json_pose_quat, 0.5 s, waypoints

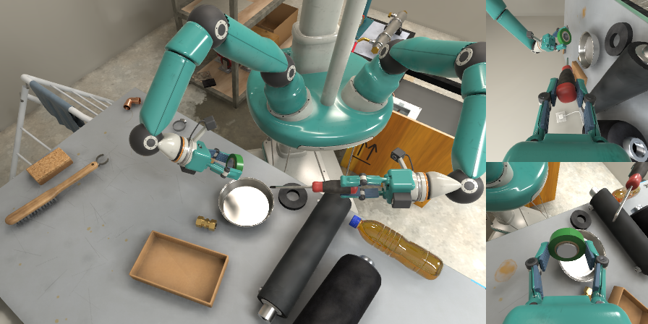R 374 -389 121, 1 79 -62, 94 21 28, 60. L 511 -138 174, -28 -93 -23, 14 19 -97, 31. Camera 846 -436 814, -57 9 -82, 16 99 0
{"right": {"position": [0.374, -0.389, 0.121], "rotation": [0.246, -0.514, -0.738, -0.363], "gripper": 0.060}, "left": {"position": [0.511, -0.138, 0.174], "rotation": [0.067, -0.146, -0.769, 0.619], "gripper": 0.031}}

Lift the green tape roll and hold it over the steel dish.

{"right": {"position": [0.406, -0.367, 0.127], "rotation": [0.334, -0.544, -0.611, -0.468], "gripper": 0.051}, "left": {"rotation": [0.067, -0.146, -0.768, 0.620], "gripper": 0.000}}
